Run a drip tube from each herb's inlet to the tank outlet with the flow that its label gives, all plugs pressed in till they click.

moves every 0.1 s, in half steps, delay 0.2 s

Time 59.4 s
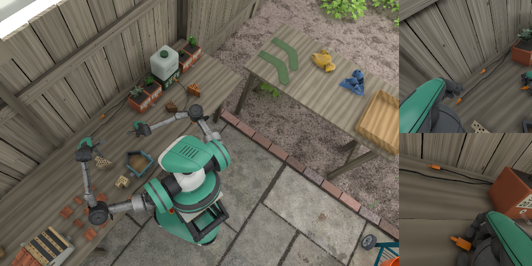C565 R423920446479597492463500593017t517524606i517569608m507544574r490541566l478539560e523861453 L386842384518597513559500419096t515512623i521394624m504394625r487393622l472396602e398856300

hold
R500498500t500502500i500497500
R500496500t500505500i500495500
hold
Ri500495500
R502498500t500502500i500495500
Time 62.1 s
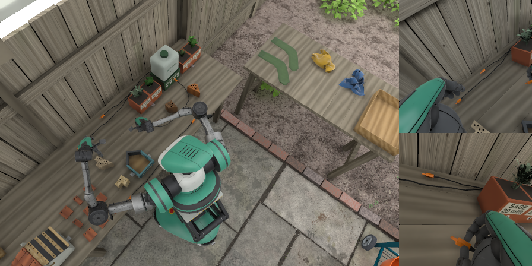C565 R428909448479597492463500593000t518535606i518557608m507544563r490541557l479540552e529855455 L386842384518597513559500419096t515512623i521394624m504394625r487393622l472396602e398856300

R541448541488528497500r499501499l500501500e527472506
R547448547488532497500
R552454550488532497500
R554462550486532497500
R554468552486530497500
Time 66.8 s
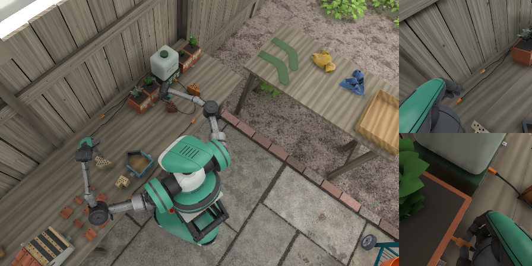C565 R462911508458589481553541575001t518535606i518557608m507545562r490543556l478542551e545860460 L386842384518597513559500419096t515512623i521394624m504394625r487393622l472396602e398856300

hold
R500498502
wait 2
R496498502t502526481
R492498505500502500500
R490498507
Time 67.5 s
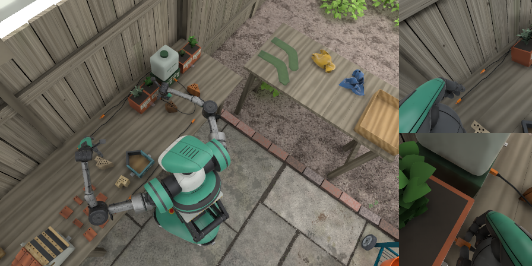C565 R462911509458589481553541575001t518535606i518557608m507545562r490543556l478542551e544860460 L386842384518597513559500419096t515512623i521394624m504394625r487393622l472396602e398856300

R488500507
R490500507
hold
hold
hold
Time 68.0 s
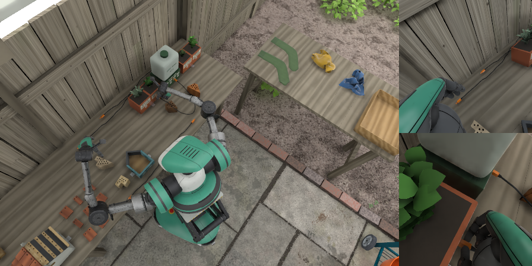C565 R460911510458589482553541574001t517535606i518558608m507545562r490543556l478542551e542860459 L386842384518597513559500419096t515512623i521394624m504394625r487393622l472396602e398856300

hold
R498500500t503520487i506477482
R500500498t501507496i502491495
Rt500499500i500501500
R500500498t500499500
R504500496t500498500i500502500
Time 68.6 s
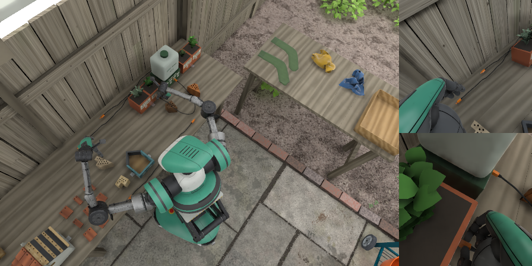C565 R460911510458589482553541574001t517535606i519558609m507545562r490543556l478542551e543860459 L386842384518597513559500419096t515512623i521394624m504394625r487393622l472396602e398856300

R509502491t500497500i500502500
R517504489t499495501i499505500m500499502r500499501l500499501
R521504486t500496500i499505499m500499506r500500503l500500503
R515502489i499503499r500499504l500499504
R509500491t501501500m499500506r500499503l501497504
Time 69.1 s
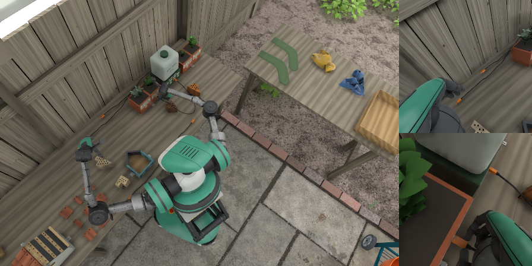C565 R463912507458589482553541574009t517530607i518563608m507544565r490542557l478541552e547860460 L386842384518597513559500419096t515512623i521394624m504394625r487393622l472396602e398856300

Ri500499500m499500506r500498506l501498505
Rm500500505
R500500500m500500502r500499505l501500503
Rm500500502r500500502
Rt500502500i500497500
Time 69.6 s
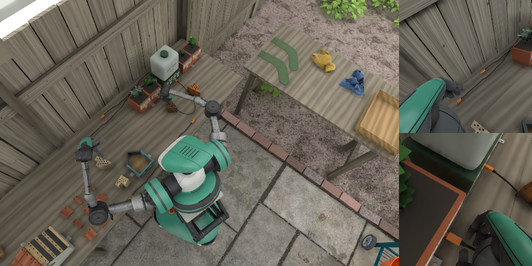C565 R464912506458589482553541574008t518531607i518564608m506544573r490541565l478539558e549860460 L386842384518597513559500419096t515512623i521394624m504394625r487393622l472396602e398856300

Rt500504500i501495500r500500501
Rt500504500i501495500
Ri501495500
Rt500502500i500495500
Rt500502500i500495500
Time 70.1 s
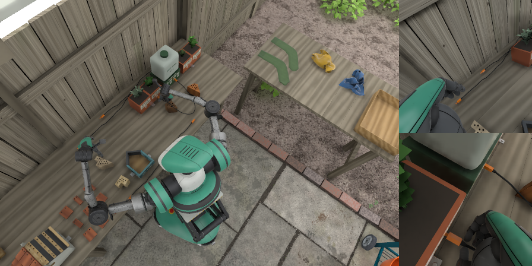C565 R464912506458589482553541574002t518534607i519558608m506544574r490540566l479539559e549860460 L386842384518597513559500419096t515512623i521394624m504394625r487393622l472396602e398856300

Rt500502500i500495500
Rt500499499i500499499
Rt500504497i501494497m500500498r500500498l500500499
Rt501509495i502491494m500500497r500500497l500500497
Rt501511495i502490494m500500497l501500497
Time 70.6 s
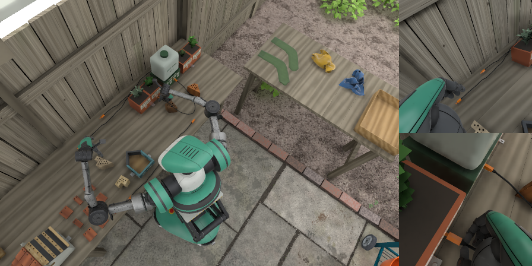C565 R464912506458589482553541574000t517535606i519554608m506543574r490540566l479539559e549860460 L386842384518597513559500419096t515512623i521394624m504394625r487393622l472396602e398856300

Ri502490494m500500497r500500497
Rt501510495m500500497r500500497l501501498
Rm500500497l500500498
Ri501489494m500500497r500500497l500500498
Rt501511494m500500497l500500498
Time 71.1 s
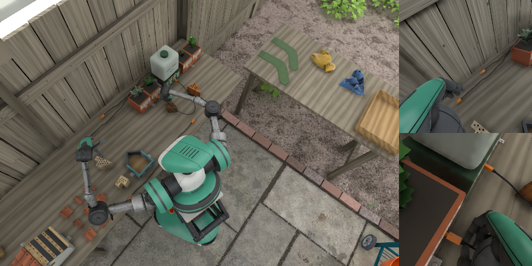C565 R464912506458589482553541574000t518537606i520553607m506544569r490540561l479540555e549860460 L386842384518597513559500419096t515512623i521394624m504394625r487393622l472396602e398856300

R496500502i501489493m500500497r500501497l500501498
R490500503t501513493i501487492m500500497l500501498
R482500505i501487491r500501498
R474498506m500501498r500501498l500501499
R471498508l500501499
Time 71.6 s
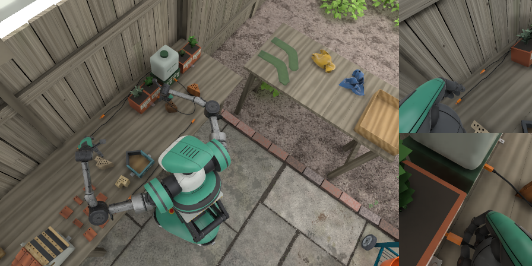C565 R464912507458589482554541574000t517537605i520553608m506544564r490541558l478540552e547860460 L386842384518597513559500419096t515512623i521394624m504394625r487393622l472396602e398856300

R469498508r500501499
hold
Rr499501499
R476494508
hold
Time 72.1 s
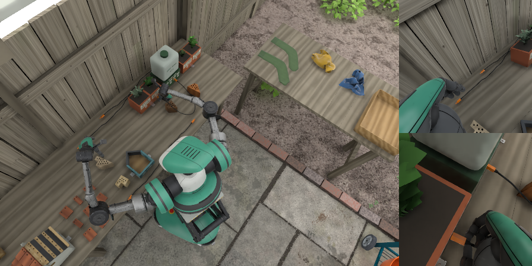C565 R462912507458589482555541573000t514539604i519553608m506545563r490542556l478541551e545861459 L387841384518597513559500419096t515512623i521394624m504394625r487393622l472396602e398856300

hold
R472496508
R470496506
R470496506
R470496506
R470498506
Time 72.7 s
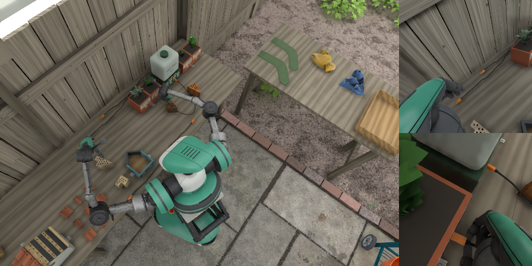C565 R462913507458589482555541573000t514540604i519554608m506545563r489542556l478541551e544861459 L387841383518597513559500419096t515512623i521394624m504394625r487393622l472396602e398856300

hold
hold
Rt504508496i503486491
Rt505510495i503486491
Ri503486490
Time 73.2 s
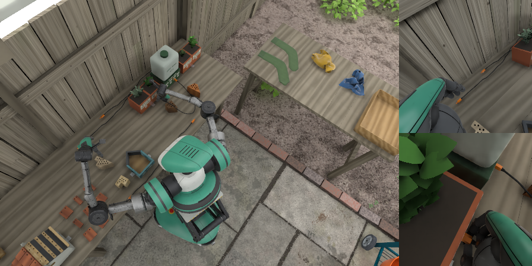C565 R459914507458589482554541574000t515542604i519552608m506545562r489542556l478541551e542861459 L386842384518597513559500419096t515512623i521394624m504394625r487393622l472396602e398856300

R492486501t504510494r500501500
R498486498t504504498i502494494m500500502r500500502l500500501
R504486494t502493501i499508498m500499504r500499503l500499503
R506486494t501485502i498517499m500499509r500498508l501498507
R506484496t500484501i496518499m500500507r500499505
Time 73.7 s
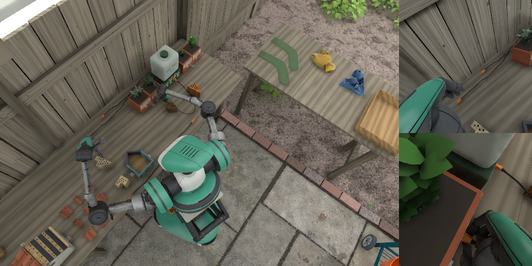C565 R459914507458589481553541574000t517541605i522553609m506545564r490542558l478541552e543861459 L386842384518597513559500419096t515512623i521394624m504394625r487393622l472396602e398856300

R510472495t500487501i498513498m500500508r500499504
R513454491t500494500i497507497m500500506r500500503l500500502
R521432484i498501499m500499503l500500502
R530418476i499498500
R544416469i500497501m500500499r500499501
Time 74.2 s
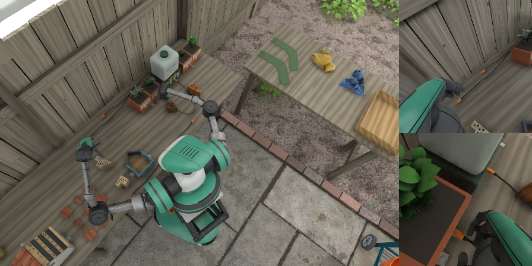C565 R462904505458589482553541574019t517524606i517573606m506544575r490541565l478539559e547857460 L386842384518597513559500419096t515512623i521394624m504394625r487393622l472396602e398856300

R550422464
R550434464
R544448467i500499500
R534462473500498498500
R525474482
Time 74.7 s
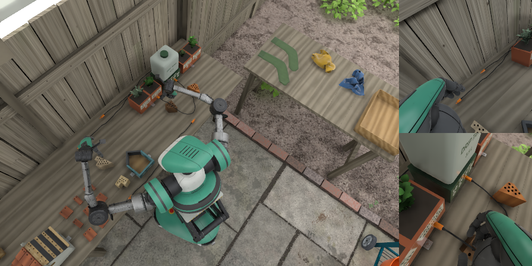C565 R473885496457589482553541574018t517524606i517570607m506544574r490540566l478539560e560851460 L386842384518597513559500419096t515512623i521394624m504394625r487393622l472396602e398856300

R513486491
hold
hold
hold
B500501503
B500506512
